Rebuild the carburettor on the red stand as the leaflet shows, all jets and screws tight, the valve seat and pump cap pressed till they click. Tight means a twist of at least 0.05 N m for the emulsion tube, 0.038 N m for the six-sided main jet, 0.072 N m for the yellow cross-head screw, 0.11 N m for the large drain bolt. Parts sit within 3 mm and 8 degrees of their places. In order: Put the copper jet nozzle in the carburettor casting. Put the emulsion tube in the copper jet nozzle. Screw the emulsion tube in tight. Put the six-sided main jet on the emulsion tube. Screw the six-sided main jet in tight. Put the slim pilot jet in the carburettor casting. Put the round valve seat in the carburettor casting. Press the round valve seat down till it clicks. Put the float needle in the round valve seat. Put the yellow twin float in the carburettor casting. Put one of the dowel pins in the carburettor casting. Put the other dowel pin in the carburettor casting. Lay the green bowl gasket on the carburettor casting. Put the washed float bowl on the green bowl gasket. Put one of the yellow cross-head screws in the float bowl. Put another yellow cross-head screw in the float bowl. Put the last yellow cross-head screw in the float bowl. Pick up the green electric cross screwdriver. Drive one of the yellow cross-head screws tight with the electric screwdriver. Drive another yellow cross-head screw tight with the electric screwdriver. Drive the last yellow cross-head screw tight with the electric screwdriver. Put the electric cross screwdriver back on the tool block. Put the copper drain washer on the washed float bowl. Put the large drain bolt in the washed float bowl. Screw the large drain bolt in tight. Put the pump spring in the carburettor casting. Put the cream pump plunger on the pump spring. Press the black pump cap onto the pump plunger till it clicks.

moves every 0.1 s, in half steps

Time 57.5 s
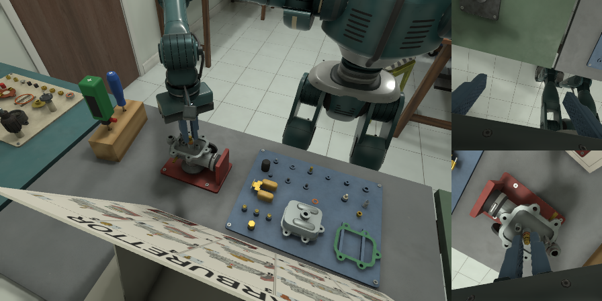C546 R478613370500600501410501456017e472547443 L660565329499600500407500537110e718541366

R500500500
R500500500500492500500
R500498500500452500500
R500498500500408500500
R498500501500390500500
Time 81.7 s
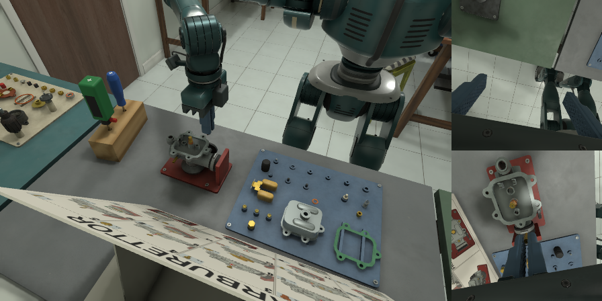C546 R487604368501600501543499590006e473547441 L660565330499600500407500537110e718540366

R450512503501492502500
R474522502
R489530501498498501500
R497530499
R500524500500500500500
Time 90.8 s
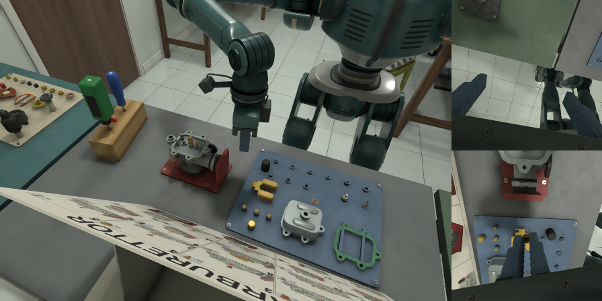C546 R507608359500600501516499599010e477546425 L660565330499600500407499537110e718541366

R399486539502522499500
R399492539500522500500
R403496539501522502500
R410498535501520502500
R423500531500516500500
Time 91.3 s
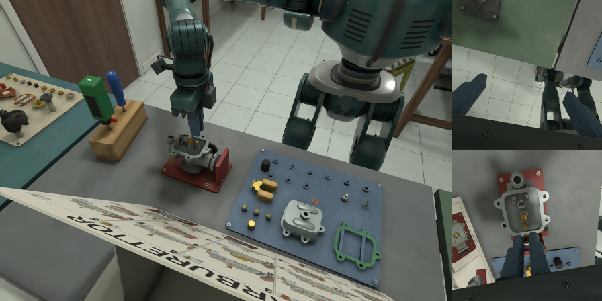C546 R480606369501600501536499593010e472548442 L660565329499600500407499537110e718541366

R444510522500512500500
R464520514500508500500
R483530506
R496532502
R500530500e500500500
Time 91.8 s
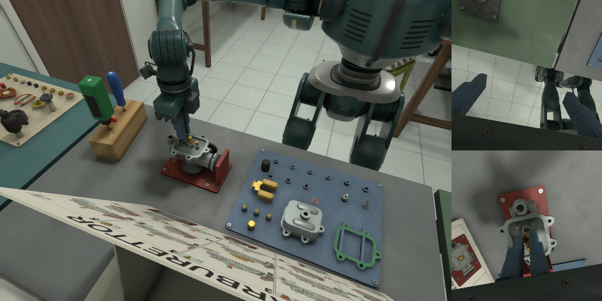C546 R474612372501600501540498592010e472551446 L660565329499600500407499537110e718541366

R500524500
R502514499
hold
R500500500
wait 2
R500502500498500501500
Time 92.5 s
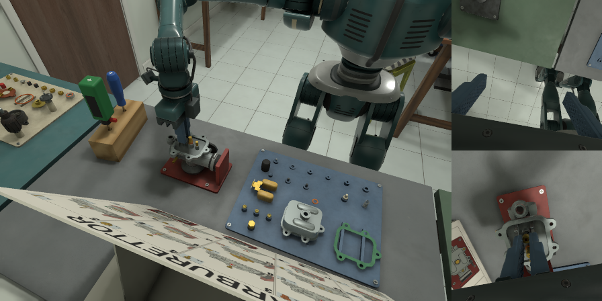C546 R474615372501600501540499592010e472551446 L660565329499600500407500537110e718541366

R500506500
R500506500
R500506500
R500506500
R500506500
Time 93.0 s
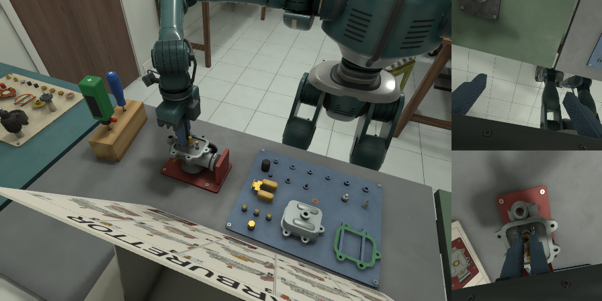C546 R474617372500600500540499592010e472551446 L660565329499600500407499537110e718541366

R500506500
R500506500
hold
hold
hold
R500500500500500500510
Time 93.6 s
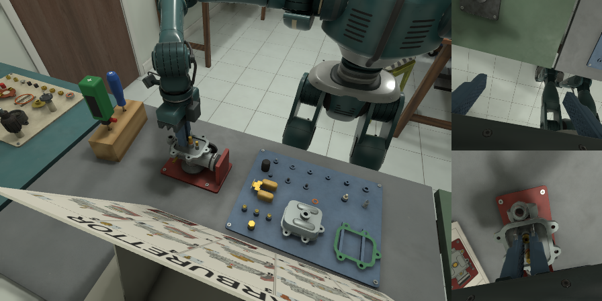C546 R474618372500600500540499592010e472551446 L660565329499600500407500537110e718541366

R500500500500500500504
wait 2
R500498500
R500492500
R500488500
R500486500
hold
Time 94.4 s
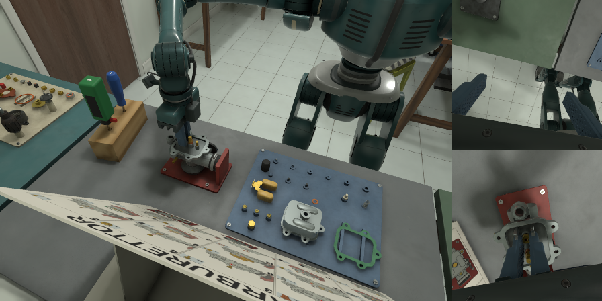C546 R474618372501600501540499592010e472552446 L660565329500600500407500537110e718541366

hold
R499484498499500503497
hold
hold
R500504500
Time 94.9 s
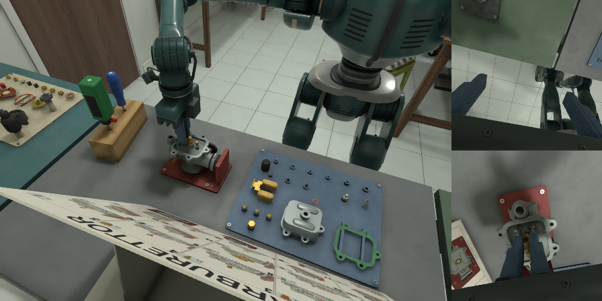C546 R474615372500600500540500592010e472551446 L660565330499600500407499538110e718540366

hold
R500506500
R500506500
R500506500
hold
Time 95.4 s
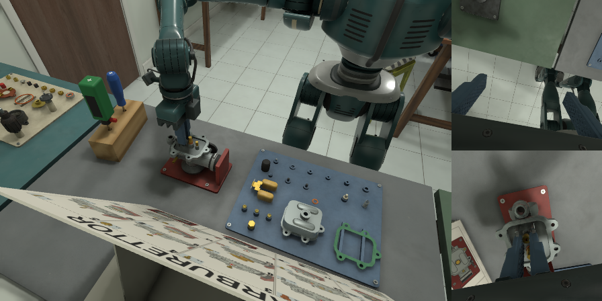C546 R474616372500600500540500592010e472551446 L660565329499600500407500537110e718541366

hold
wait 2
R500502500
R500504500
R500504500
R500504500
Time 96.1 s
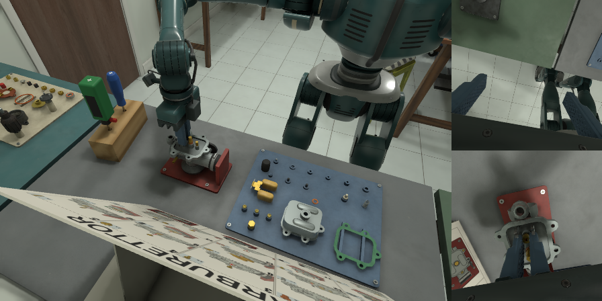C546 R474617372500600500540500592010e472551446 L660565329499600500407500537110e718541366

R500506500
R500506500
R500506500
R500506500
R500508500
R500510500
R500512500
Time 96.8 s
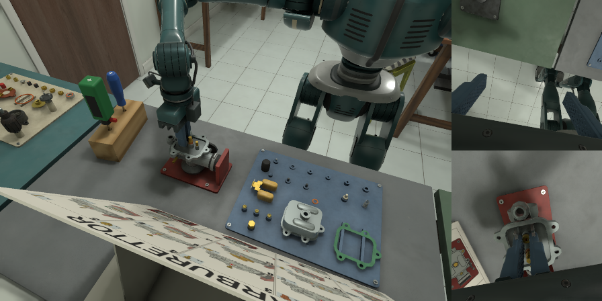C546 R474618372500600500540500592010e472552446 L660565330499600500407499537110e718541366

R500514500
R500516500
R500516500502500499505
R500518500
R500520500
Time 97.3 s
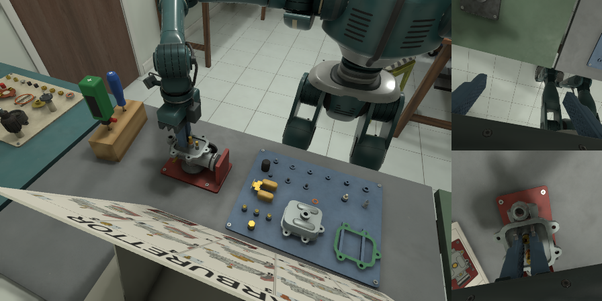C546 R474618372500600501540500592010e472552445 L660565330499600500407499537110e718541366

R500522500
R500526500
hold
R500528500
hold
R496504497
R499504498
R499504498
hold
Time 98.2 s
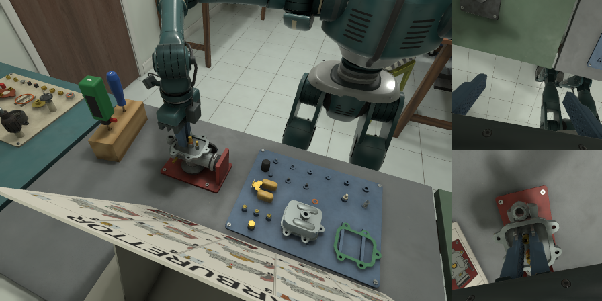C546 R474618372500600501540499592010e472552445 L660565330499600500407499537110e718541366

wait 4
R500508500
R500510500
R500512500
R500514500
R500516500
R500518500
R500522500
R500524500
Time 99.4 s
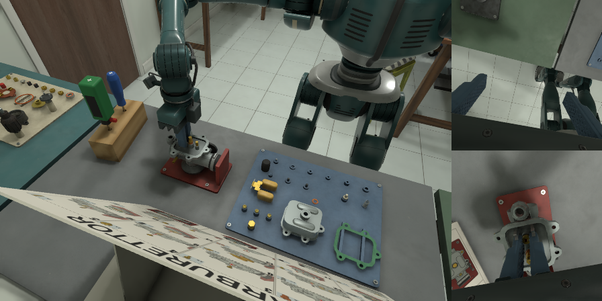C546 R474618372500600501540500592010e472552445 L660565330499600500407499537110e718541366

R500526500
R500528500
R500530500
R500534500499500498500
R500536500
R500538500
R500540500
R500542500
R500546500
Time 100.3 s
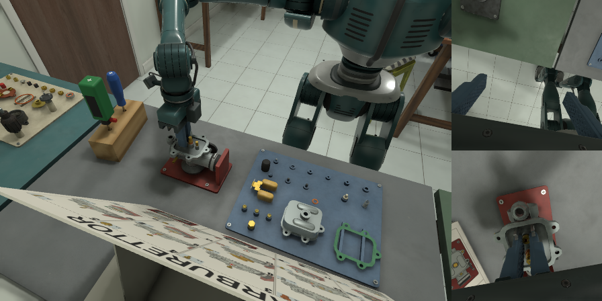C546 R474618372499600500540500592010e472552445 L661565330499600499407499537110e718541366

R497504499
hold
hold
hold
hold
hold
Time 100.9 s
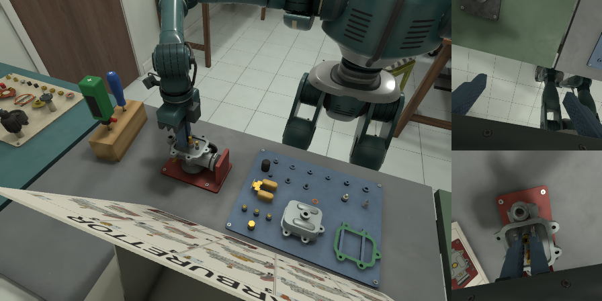C546 R474618372500600500540499592010e472552446 L660565330499600500407499537110e718541366

R499502498
hold
hold
hold
R500500500
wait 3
R500500500500500500510
R500500500500500500504
hold
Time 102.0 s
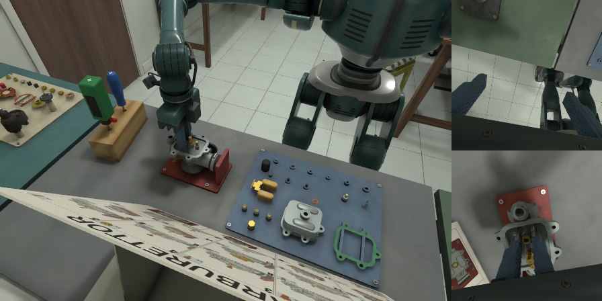C546 R474618372500600500540500592014e472552446 L660565329499600500407500537110e718541366

R500496500
R501490502
R501490502
R500494500
hold
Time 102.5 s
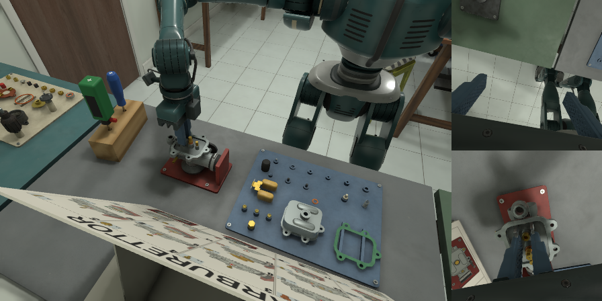C546 R474616372500600500540500592014e472552446 L660565329499600500407500537110e718541366

hold
R500500500500500500486
hold
hold
hold
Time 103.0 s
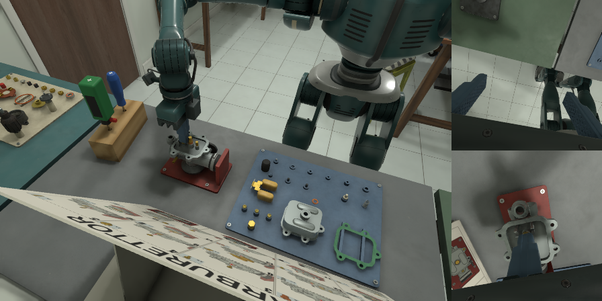C546 R474616372500600500540500592000e472552446 L660565329499600500407500537110e718541366

hold
R500502500
R500504500
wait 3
R500504500
R500506500
R500508500
R500510500
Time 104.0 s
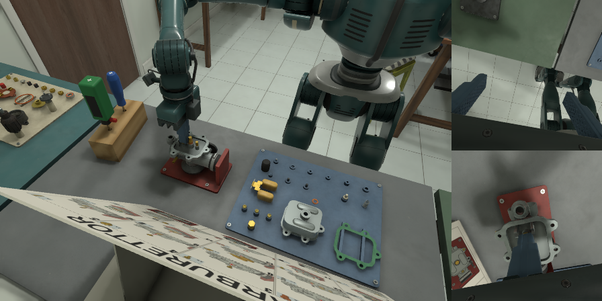C546 R474616372500600500540500592000e472552446 L660565330499600500407499537110e718541366

R501514502
R501516502
R501518502
R500520500
R500522500
R501524502
R501528502
R501530502
R500532500
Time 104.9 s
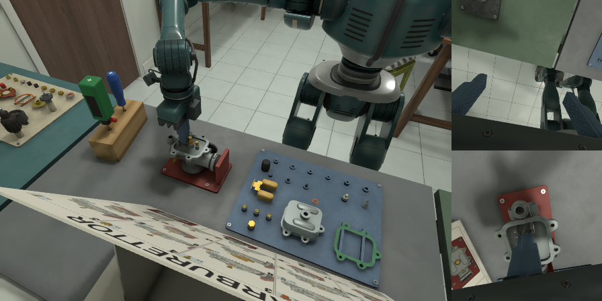C546 R474616372499600499540501592000e472552446 L660565330499600500407499537110e718541366

R497504499500500500500
R498504501502500499500
hold
R500504500
hold
